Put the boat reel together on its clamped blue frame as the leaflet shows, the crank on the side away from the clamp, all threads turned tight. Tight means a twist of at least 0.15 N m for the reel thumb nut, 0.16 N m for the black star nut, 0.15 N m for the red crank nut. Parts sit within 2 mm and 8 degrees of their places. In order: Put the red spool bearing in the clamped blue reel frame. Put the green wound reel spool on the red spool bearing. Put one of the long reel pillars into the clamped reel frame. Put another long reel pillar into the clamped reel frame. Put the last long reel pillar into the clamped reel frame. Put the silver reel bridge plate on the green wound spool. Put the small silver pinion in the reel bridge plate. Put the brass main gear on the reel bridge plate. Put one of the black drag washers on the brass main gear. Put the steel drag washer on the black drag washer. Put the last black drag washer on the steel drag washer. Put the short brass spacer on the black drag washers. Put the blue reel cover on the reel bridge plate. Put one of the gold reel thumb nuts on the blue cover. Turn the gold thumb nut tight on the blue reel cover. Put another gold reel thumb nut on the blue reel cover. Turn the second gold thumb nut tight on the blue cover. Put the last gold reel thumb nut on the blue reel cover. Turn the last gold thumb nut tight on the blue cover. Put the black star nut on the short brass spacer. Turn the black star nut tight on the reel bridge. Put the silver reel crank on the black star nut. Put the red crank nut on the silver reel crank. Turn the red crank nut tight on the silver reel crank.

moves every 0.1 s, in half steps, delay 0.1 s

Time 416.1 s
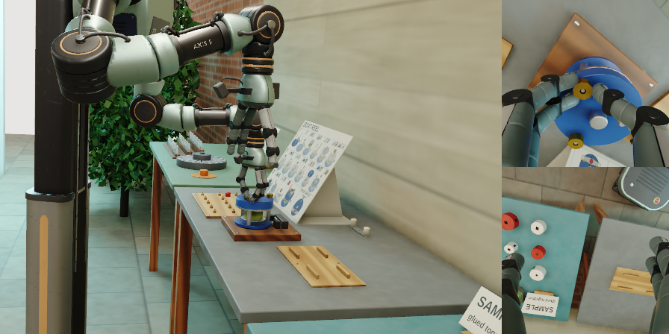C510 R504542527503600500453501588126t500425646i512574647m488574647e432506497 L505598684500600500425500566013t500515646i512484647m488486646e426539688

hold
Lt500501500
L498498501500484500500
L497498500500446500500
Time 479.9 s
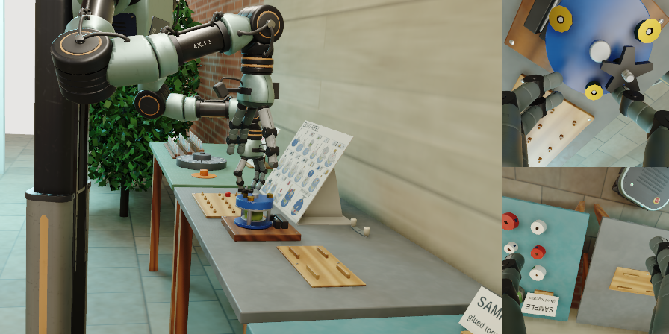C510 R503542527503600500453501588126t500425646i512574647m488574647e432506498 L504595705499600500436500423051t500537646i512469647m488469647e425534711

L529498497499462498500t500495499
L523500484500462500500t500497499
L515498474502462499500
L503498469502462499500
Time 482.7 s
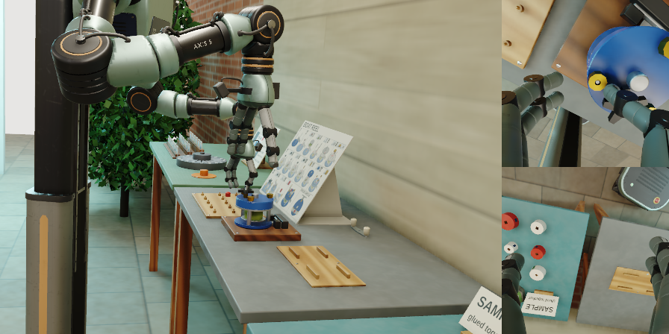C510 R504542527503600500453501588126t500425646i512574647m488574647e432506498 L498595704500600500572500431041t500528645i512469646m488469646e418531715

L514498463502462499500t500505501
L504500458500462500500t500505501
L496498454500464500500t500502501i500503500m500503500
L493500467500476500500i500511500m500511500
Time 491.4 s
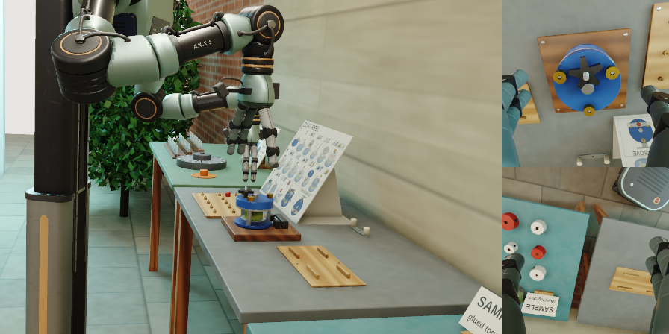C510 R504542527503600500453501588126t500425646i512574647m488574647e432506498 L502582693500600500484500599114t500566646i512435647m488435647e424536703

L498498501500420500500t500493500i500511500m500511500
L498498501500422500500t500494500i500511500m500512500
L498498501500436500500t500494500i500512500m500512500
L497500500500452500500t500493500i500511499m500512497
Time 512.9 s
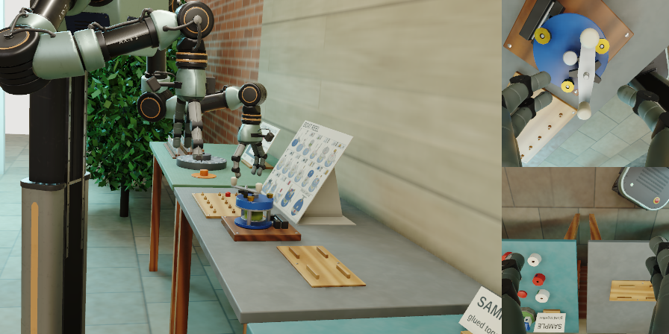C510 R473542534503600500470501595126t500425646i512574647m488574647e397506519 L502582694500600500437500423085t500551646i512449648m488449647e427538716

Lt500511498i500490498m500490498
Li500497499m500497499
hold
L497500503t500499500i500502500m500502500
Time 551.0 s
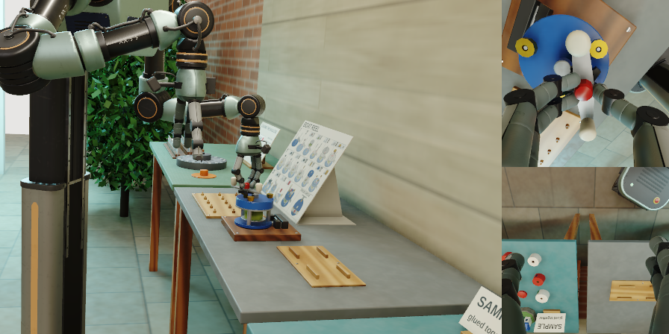C510 R473542534503600500470501595126t500425646i512574647m488574647e397506519 L501591693500600500420500440011t500515646i512487647m488486646e425538714

L498498504500596500500t500495498i500503499m500503499
L498498504500556500500t500498500i500501500m500501500
L500498503500504500500t500501500i500499500m500499500
L500498503500452500500t500502500i500498500m500498500
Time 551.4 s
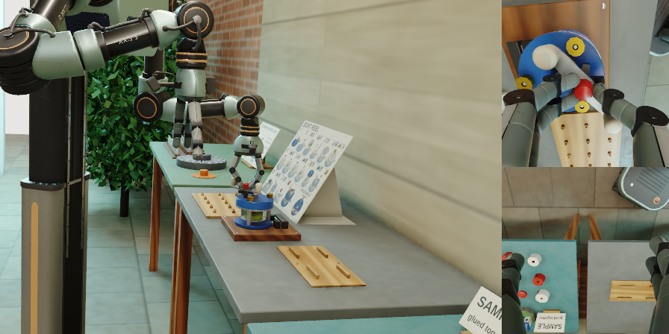C510 R473542534503600500470501595126t500425646i512574647m488574647e397506519 L501591693500600500401500488013t500516646i512486647m488486646e425538714

L498498501499414498500t500503500i500497500m500497500
L498498501499398498500m500497500
L500500500500394500500m500499500
L500500500500396500500i500498500m500499500
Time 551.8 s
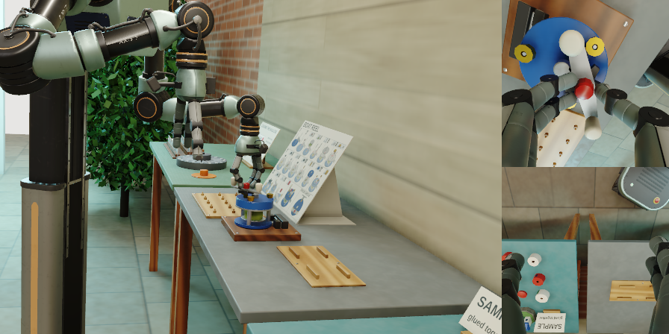C510 R473542534503600500470501595126t500425646i512574647m488574647e397506519 L501590693500600500425500434018t500519646i512483647m488483646e424538714

L500498500500394500500t500501499
L500498500500394500500
L500498500500404500500t500494499i500505499m500504500
L498500501500444500500t500495500i500506500
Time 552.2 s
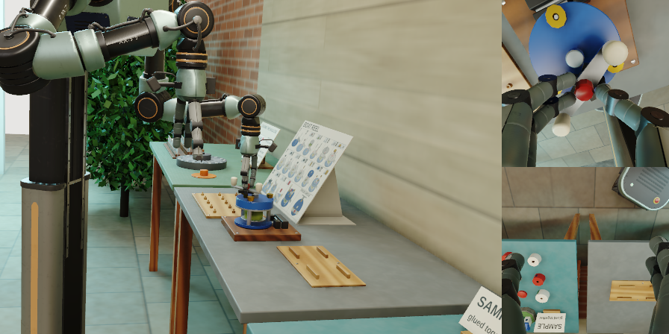C510 R473542534503600500470501595126t500425646i512574647m488574647e397506519 L502591693500600500489500401020t500519645i512482647m488483646e425538713

L497498503500494500500m500505500
L497498503500548500500t500501500i500505500m500500501
L497500503500586500500t500497499i500502499m500501499
L497500503499602498500t500493497i500504498m500503498
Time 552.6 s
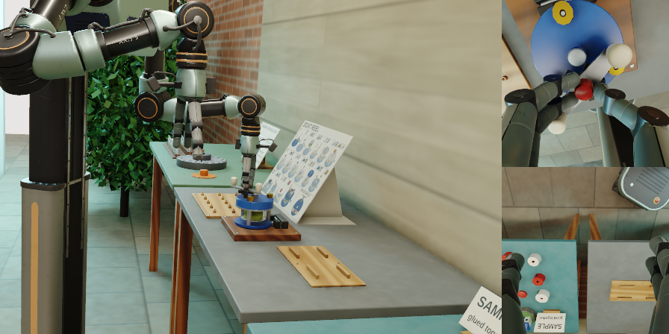C510 R473542534503600500470501595126t500425646i512574647m488574647e397506519 L502590693500600500483500402014t500517646i512487647m488485647e425538713

L497500503500604500500t500490496i500505497m500506497
L495498504500604500500t500490496i500505498m500506498
L497498503500606500500t500491497
L498498504500608500500t500491497i500505498
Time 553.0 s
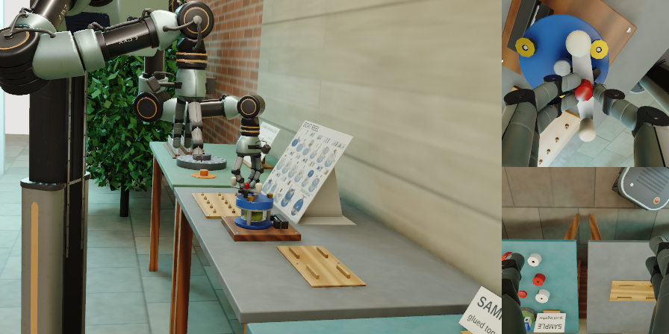C510 R473542534503600500470501595126t500425646i512574647m488574647e397506519 L501591693500600500420500440012t500515645i512487646m488486646e425538713

L498498504500598500500t500493498i500504499m500504499
L498498504500554500500t500498499i500501499m500502499
L500498503500504500500t500501500i500499500m500499500
L500498503500452500500t500502500i500498500m500498500
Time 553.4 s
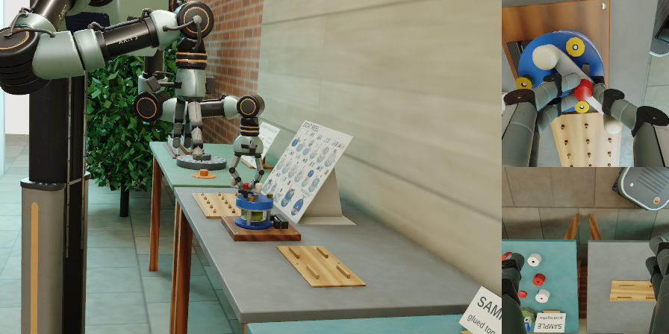C510 R473542534503600500470501595126t500425646i512574647m488574647e397506519 L501591693500600500401500488013t500516646i512486647m488485646e424538714

L500498503500414500500t500503500i500497500m500497500
L498498501500398500500i500498500
L500498500499394498500m500499500
L500500500499396498500i500499500
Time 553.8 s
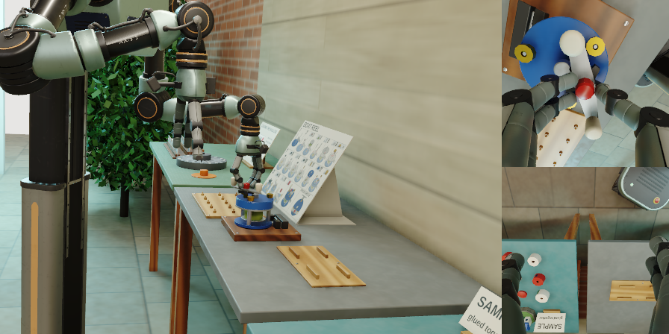C510 R473542534503600500470501595126t500425646i512574647m488574647e397506519 L501590693500600500424500435018t500519646i512484647m488483646e425538714

L500500500500394500500i500498500
L500500500500392500500m500499500
L500498500500402500500t500495500i500504500m500504500
L498498501500444500500
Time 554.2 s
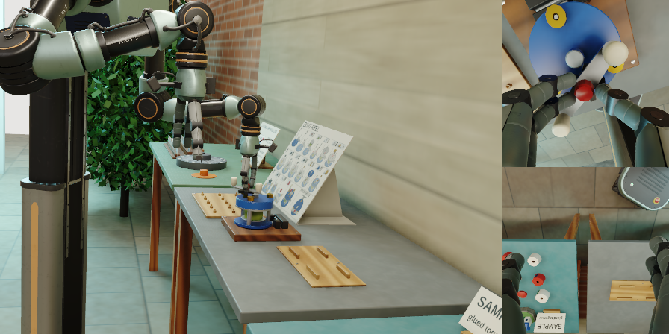C510 R473542534503600500470501595126t500425646i512574647m488574647e397506519 L502591693500600500490500401019t500519646i512482647m488483646e425538713

L497498503500496500500t500495500i500505500m500505500
L497498503500550500500t500500499i500505500m500500501
L497500503500584500500t500497498i500502499m500501499
L497500503500602500500t500493497i500504498m500503498
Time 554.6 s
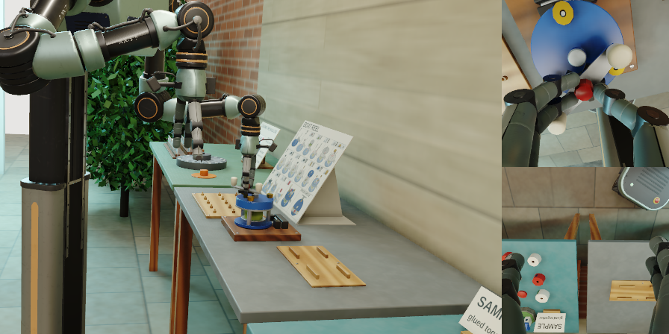C510 R473542534503600500470501595126t500425646i512574647m488574647e397506519 L502591693500600500483500401014t500517646i512486647m488485647e425538713

L497500503500606500500t500490497i500504498m500506498
L497498503500606500500t500490497i500505498m500506498
L497498505500604500500
L497498505498604501500i500506498
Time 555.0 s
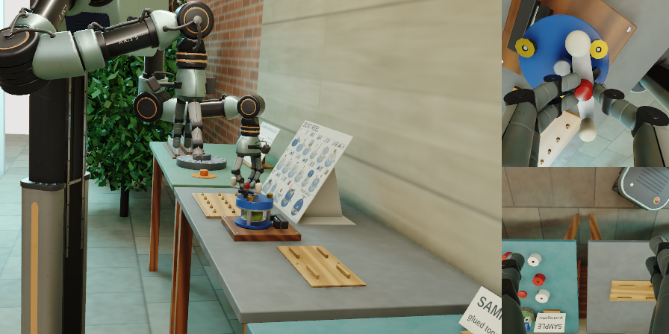C510 R473542534503600500470501595126t500425646i512574647m488574647e397506519 L501591693500600501420500439011t500515645i512487646m488486646e425538713

L498498504498600501500t500493497i500504498m500504498
L498498504500556500500t500498499i500502499m500502499
L498498504499504498500t500501500i500499500m500499500
L500498503500452500500t500502500i500498500m500498500
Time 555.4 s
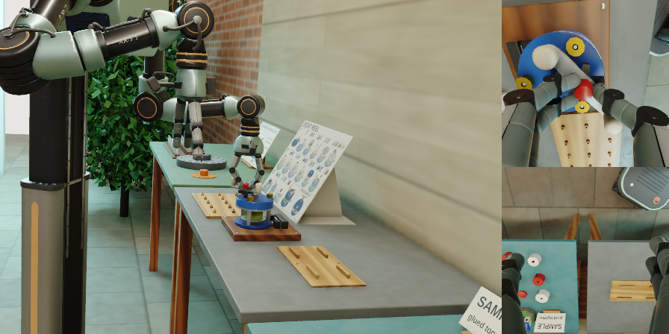C510 R473542534503600500470501595126t500425646i512574647m488574647e397506519 L501591693500600500401500488012t500515646i512487646m488486646e425538714

L498498501500414500500t500503500i500497500m500497500
L500498500500398500500
L500498500500394500500i500498500
L500498500500394500500i500498500
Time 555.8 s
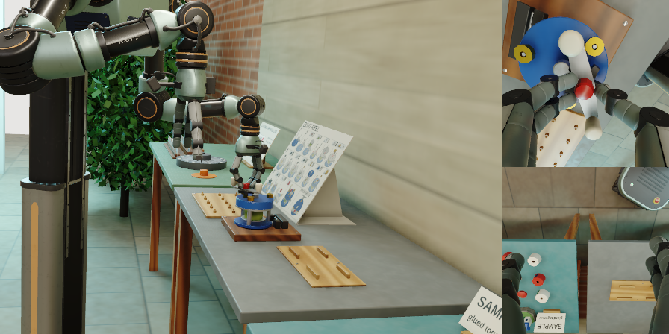C510 R473542534503600500470501595126t500425646i512574647m488574647e397506519 L501591693500600500425500434018t500518646i512484646m488483646e425538714

L500500500500396500500
L500500500500394500500
L500498500500404500500t500496500i500504500m500503500
L498498501500444500500t500495500i500505500m500504500
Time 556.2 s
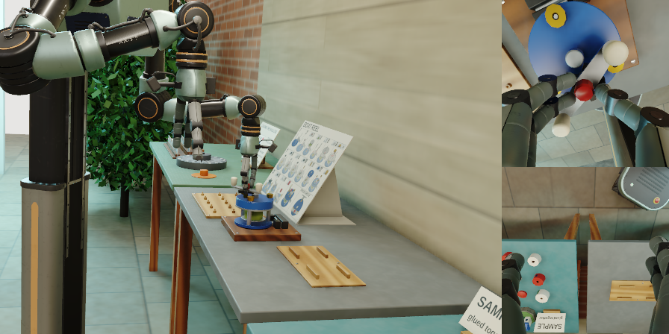C510 R473542534503600500470501595126t500425646i512574647m488574647e397506519 L502591693499600500490500401019t500519646i512482646m488483646e425538714

L498498501499496498500t500495500
L497500503499548498500t500500499i500505500m500501500
L497500503500584500500t500497498i500501499m500502499
L497500503500604500500t500494497i500503498m500504498
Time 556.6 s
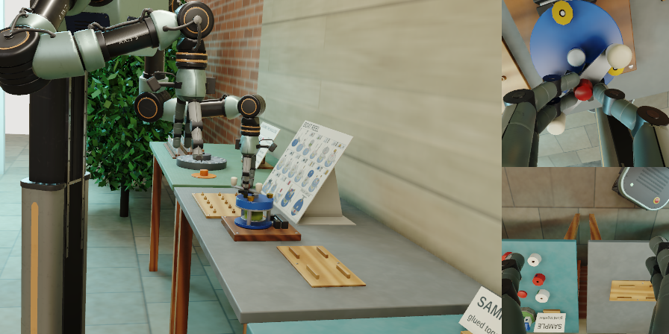C510 R473542534503600500470501595126t500425646i512574647m488574647e397506519 L502591693500600500483500401014t500516646i512486647m488485647e425538714

L497498503500606500500t500490497i500505498m500506498
L495498504500606500500i500506498
L497498505500606500500
L497498505500606500500
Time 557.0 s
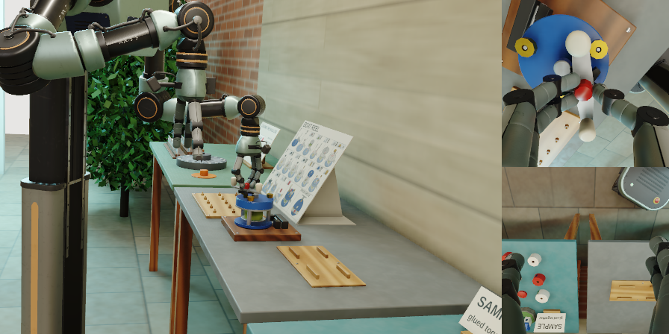C510 R473542534503600500470501595126t500425646i512574647m488574647e397506519 L501591693500600500421500439011t500515645i512487646m488486646e425538714

L498498504500600500500
L498498504500564500500
hold
hold
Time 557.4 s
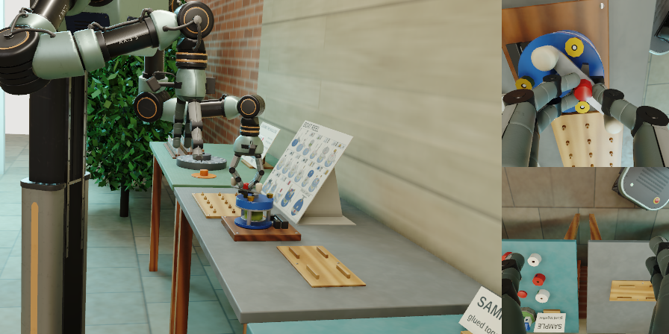C510 R473542534503600500470501595126t500425646i512574647m488574647e397506518 L501591693500600500400500492011t500515645i512486646m488486646e425538714

hold
L500498503499492498500t500496498i500503499m500503499
L500498503499478498500t500501500i500501500m500501500
L500498503500446500500t500502500i500498500m500498500
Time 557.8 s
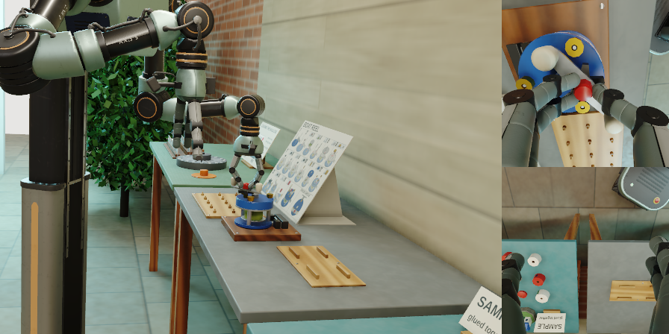C510 R473542534503600500470501595126t500425646i512574647m488574647e397506519 L501591693500600500401500489012t500515645i512486646m488486646e425538714

L500498503500414500500t500502500i500497500m500497500
L500498500500398500500t500502500i500497500m500497500
L499498498500396500500m500499500
L500500500500396500500
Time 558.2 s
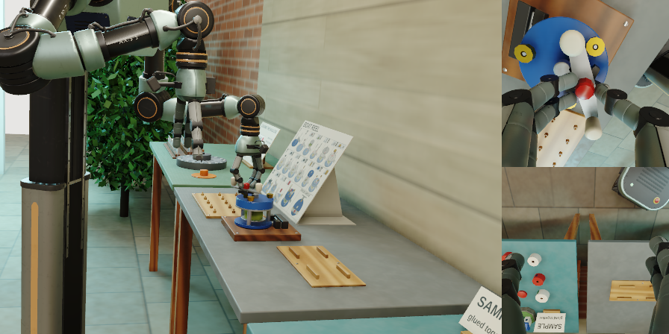C510 R473542534503600500470501595126t500425646i512574647m488574647e397506519 L501591693500600500425500434018t500518646i512484647m488483646e425538714

L500500500500394500500i500499500
L500498500500394500500m500499500
L498498501500402500500t500495500i500504500m500503500
L498500501500444500500t500494500i500505500m500504500
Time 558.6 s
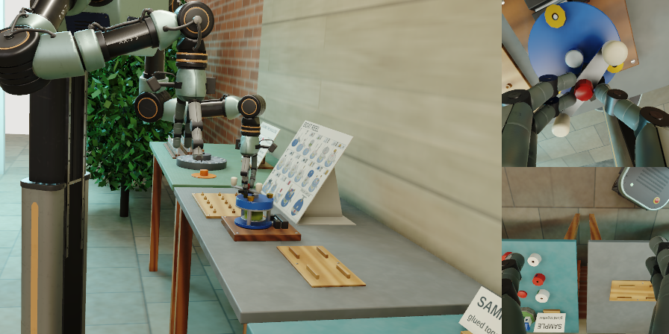C510 R473542534503600500470501595126t500425646i512574647m488574647e397506519 L502591693500600500489500401018t500518646i512483647m488483646e425538713

L498500501500494500500i500505500
L497498503500548500500t500500499i500505500m500501500
L497498503500586500500t500496498i500502499m500502499
L497500503500602500500t500492497i500504498m500504499
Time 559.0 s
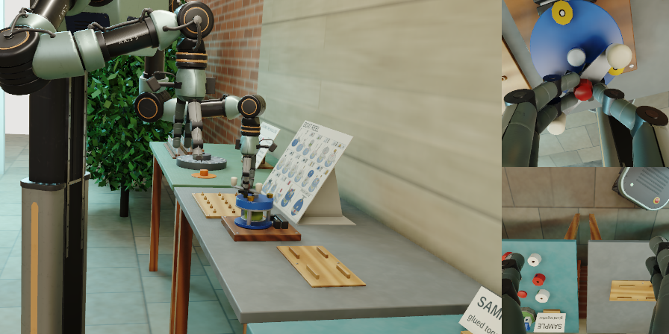C510 R473542534503600500470501595126t500425646i512574647m488574647e397506519 L502591693500600500483500401014t500516646i512486647m488485647e425538713

L497500503499606498500t500489496i500506497m500506498
L495498504499604498500
L497498505500608500500
L498498504500608500500i500506498
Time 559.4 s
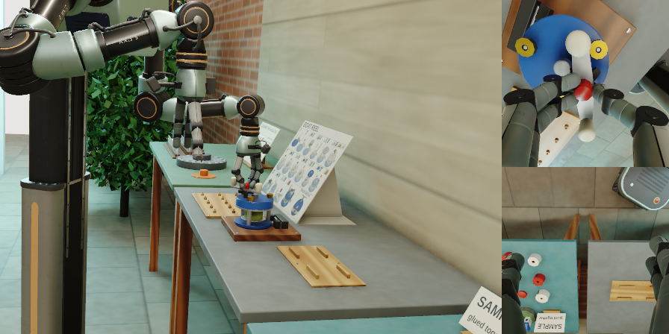C510 R473542534503600500470501595126t500425646i512574647m488574647e397506519 L501591693500600500420500440011t500515646i512487647m488486646e424538714

L499498506500596500500t500493497i500505498m500504498
L499498506500556500500t500498499i500502499m500501499
L500498503500504500500t500501500i500499500m500499500
L500498503500452500500t500502500i500498500m500498500
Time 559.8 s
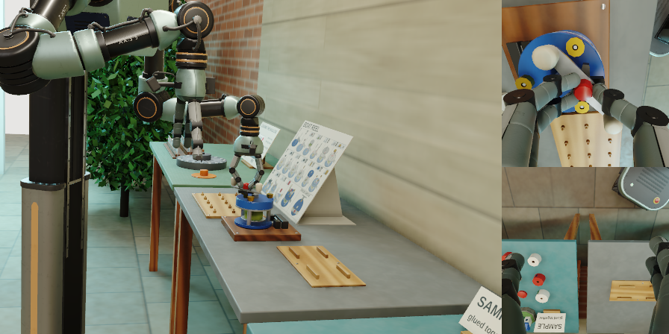C510 R473542534503600500470501595126t500425646i512574647m488574647e397506519 L501591693500600500401500488012t500515646i512486647m488486646e425538714

L500498503500414500500t500503500i500496500m500496500
L498498501500396500500m500497500
L500500500500394500500m500499500
L500500500500392500500
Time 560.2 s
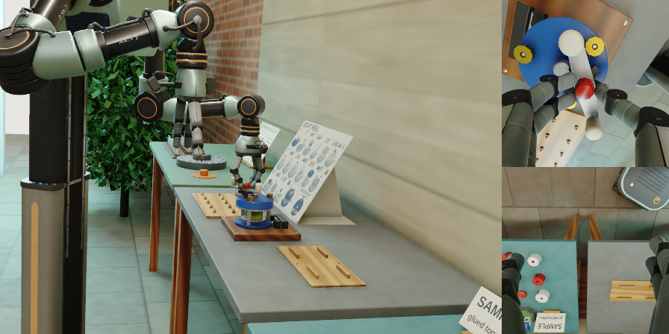C510 R473542534503600500470501595126t500425646i512574647m488574647e397506519 L501591693500600500425500434019t500518646i512483647m488482646e425538714

L500498500500396500500
L500498500500396500500m500499500
L500498500500402500500t500495500i500504500m500503501
L498500501500442500500t500494500i500505500m500504501
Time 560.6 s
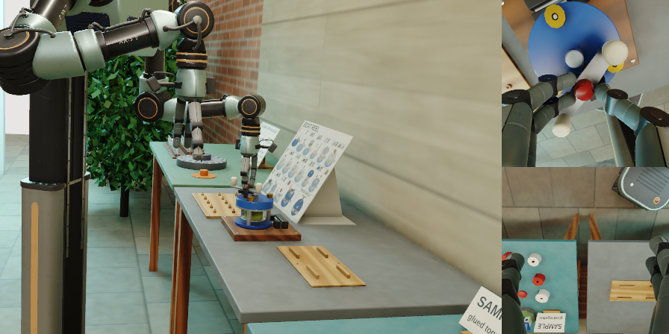C510 R473542534503600500470501595126t500425646i512574647m488574647e397506519 L502591693500600500490500401019t500519646i512482647m488482646e425538714

L498500501500496500500i500505500
L497498503500550500500t500500499i500505500m500506500
L497500503500586500500t500497499i500501500m500502499
L497500503499604498500t500493497i500504498m500504498
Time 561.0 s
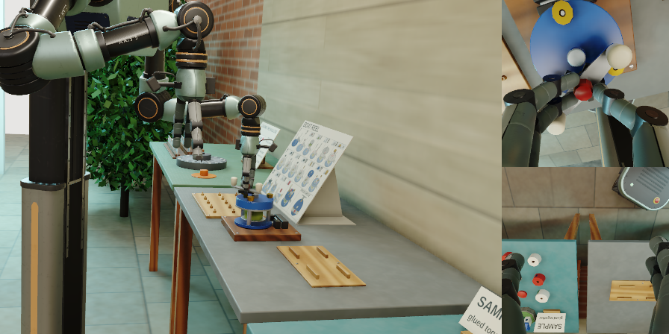C510 R473542534503600500470501595126t500425646i512574647m488574647e397506519 L502591693499600500483500401013t500516646i512486647m488486648e425538713

L497500503499606498500t500489496i500506497m500504497
L497498503500604500500t500489496i500507497m500506498
L498498504500606500500m500506498
L498498504500606500500
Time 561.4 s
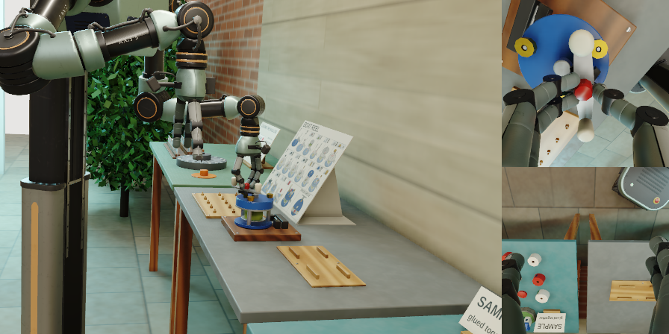C510 R473542534503600500470501595126t500425646i512574647m488574647e397506519 L501591693500600500420500440011t500515646i512486647m488486647e425538714

L498498504500598500500t500493497i500505498m500505498
L498498504500556500500t500497499i500502499m500501499
L500498503500504500500t500501500i500499500m500499500
L500498503500452500500t500502500i500498500m500498500
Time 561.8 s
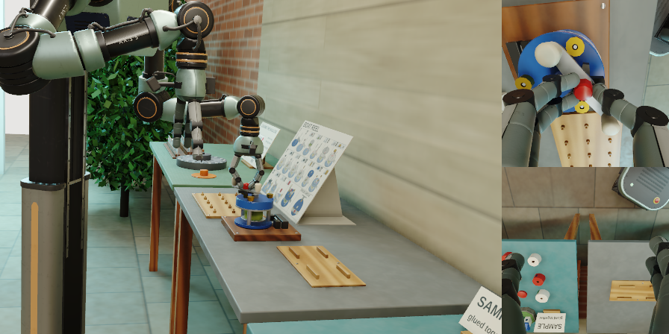C510 R473542534503600500470501595126t500425646i512574647m488574647e397506519 L501591693500600500401500488012t500515646i512486647m488486647e425538714

L500498500500414500500t500503500i500497500m500496500
L500498500499396498500t500503500i500497500
L500498500499394498500
L498500501500396500500
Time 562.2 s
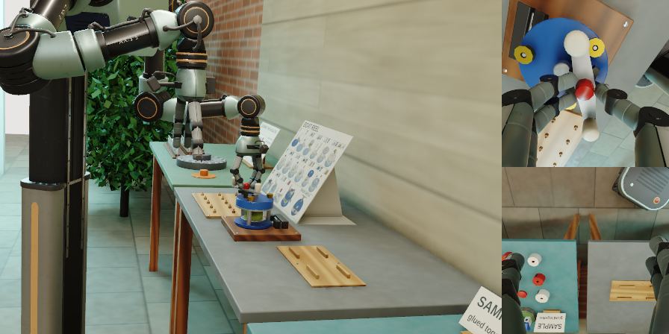C510 R473542534503600500470501595126t500425646i512574647m488574647e397506519 L502591693500600500424500435019t500519646i512483647m488483647e425538714

L498500501500394500500
L500500500500392500500
L500498500500402500500t500494499i500505500m500504500
L498498501500446500500m500505500
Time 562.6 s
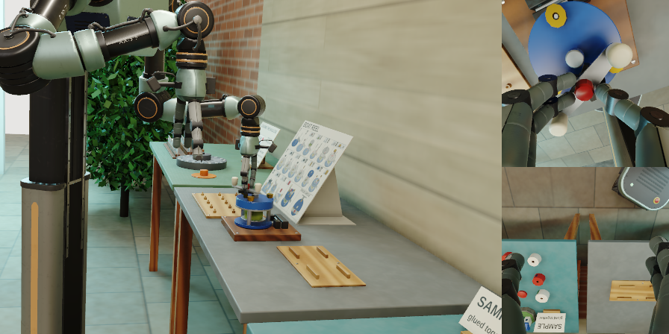C510 R473542534503600500470501595126t500425646i512574647m488574647e397506519 L502591693500600500489500401020t500520646i512482647m488482647e425538714

L498498501500494500500t500494500i500505500m500505500
L497500503500548500500t500499500i500506500m500505500
L497500503500584500500t500498499i500502499m500501499
L497500503500602500500t500494497i500504498m500503498
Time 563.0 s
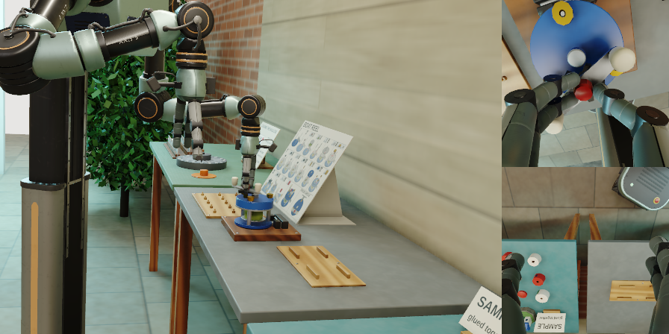C510 R473542534503600500470501595126t500425646i512574647m488574647e397506519 L502591693500600500483500402013t500516646i512487647m488486647e425538713

L497500503500606500500t500490496i500506497m500504498
L497498503500606500500t500490496m500505498
L497498503500606500500
L498498504500606500500
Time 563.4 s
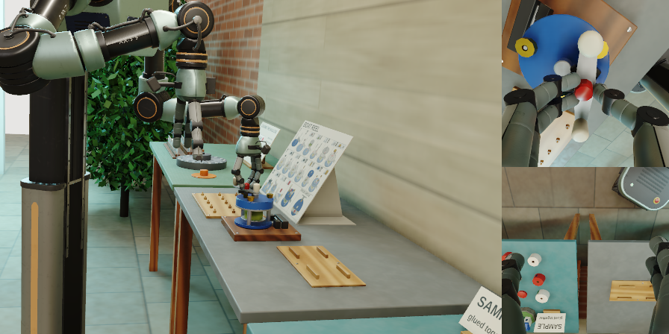C510 R473542534503600500470501595126t500425646i512574647m488574647e397506519 L501591693500600500421500439011t500515645i512487647m488487646e425538713

L498498504500600500500t500493497i500505498m500504499
Lt500498499i500502499m500501499
L500498503498504501500t500501500i500499500m500499500
L498498501498452501500t500502500i500498500m500498500
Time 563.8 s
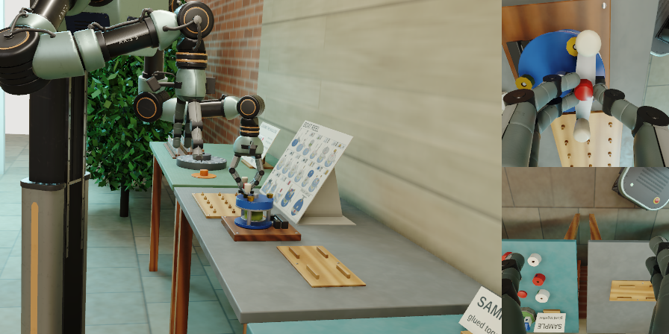C510 R473542534503600500470501595126t500425646i512574647m488574647e397506519 L501591693500600500401500488012t500516646i512486647m488486646e424538714

L498498501500416500500t500503500i500497500m500497500
L498498501500396500500m500497500
L500498500500396500500i500498500m500498500
L500498500500396500500i500498500
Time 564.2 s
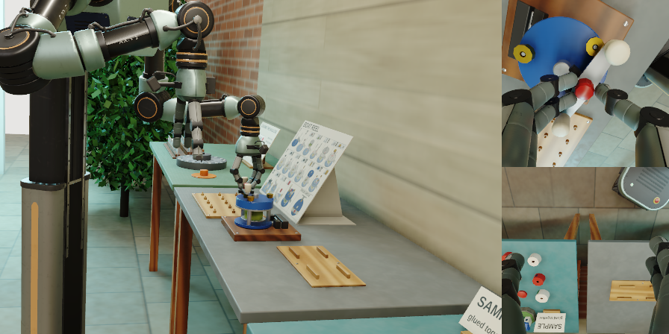C510 R473542534503600500470501595126t500425646i512574647m488574647e397506519 L501591693500600500425500434018t500519646i512484647m488483646e425538714

L500498500500396500500
L500500500500392500500
L498500501500402500500t500495500i500505500m500503501
L498500501500442500500m500504501
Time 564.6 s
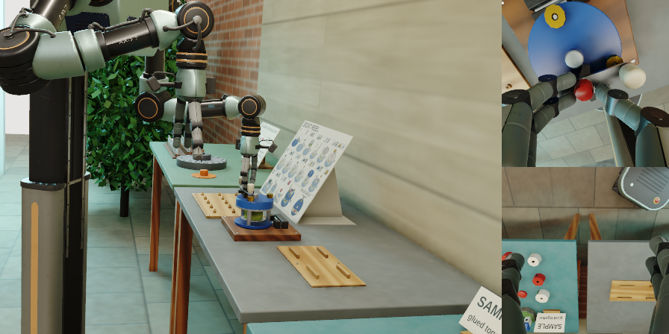C510 R473542534503600500470501595126t500425646i512574647m488574647e397506519 L502591693500600500489500401019t500519646i512482647m488483646e425538714

L498498501500496500500t500495500i500505500
L497500503500548500500t500499500i500505500m500506500
L497500503500584500500t500497499i500502499m500502499
L497500503499602498500t500494497i500504498m500504498
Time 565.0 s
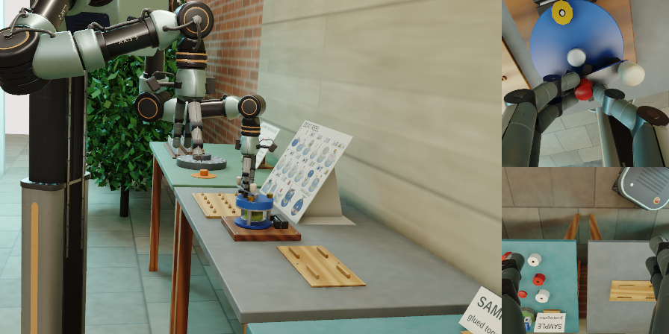C510 R473542534503600500470501595126t500425646i512574647m488574647e397506519 L502591693499600500483500401013t500516646i512486647m488487647e425538713

L497500503499606498500t500490496i500506497m500504498
L497500503500608500500t500490496i500507497m500506498
L497498503500604500500m500505498
L498498504500604500500
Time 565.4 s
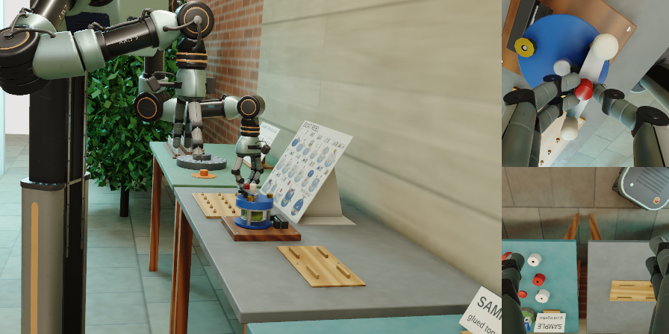C510 R473542534503600500470501595126t500425646i512574647m488574647e397506519 L501591693500600500420500440011t500515646i512487646m488487646e425538714

L498498504500598500500
L500498503500566500500
hold
hold
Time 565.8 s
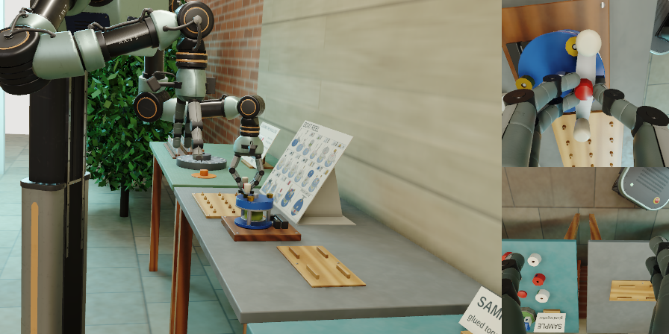C510 R473542534503600500470501595126t500425646i512574647m488574647e397506519 L501591693500600500400500492011t500515646i512487646m488487646e425538714

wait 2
L498498501t500493497i500505498m500503499
Lt500498499i500502499m500501499
Lt500501500i500499500m500499500
Lt500502500i500498500m500498500
Lt500503500i500496500m500497500
L497498503500502500500t500504500i500495500m500495500
Lt500507500i500493500m500492500
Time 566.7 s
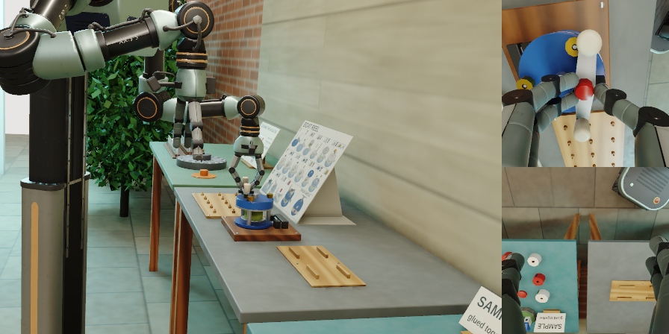C510 R473542534503600500470501595126t500425646i512574647m488574647e397506519 L501591693500600500400500491016t500518646i512485646m488485646e425538714

Lt500505500i500494500
L498500501
hold
L498500501499498498500t500503500i500497500m500496500
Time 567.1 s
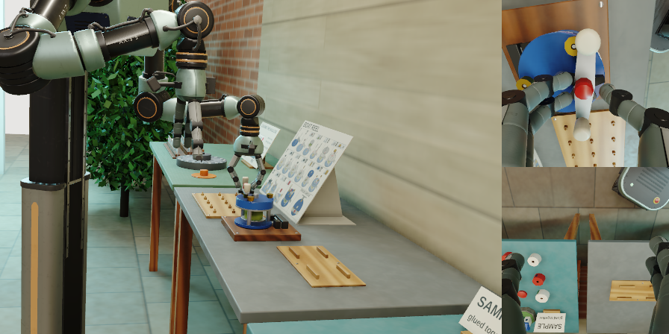C510 R473542534503600500470501595126t500425646i512574647m488574647e397506519 L501591693500600500400500492029t500524646i512478647m488478646e425538714

L498498501499492498500i500497500m500497500
L498498501500484500500t500504500i500496500m500496500
L500498503500480500500t500504500i500496500m500496500
L500498503500480500500i500496500
